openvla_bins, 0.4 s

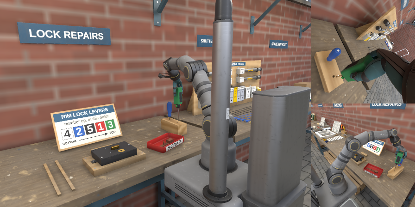R 143 -61 1337, 8 98 17, 53 -19 83, 36, tips 22 12 105, 19 62 105, 4 60 105. Base. Camera 1352, -3 -98 -20

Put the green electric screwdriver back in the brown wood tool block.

126 144 133 127 125 130 66 128 128 128 128 128 128 128 128 128 128 128 128
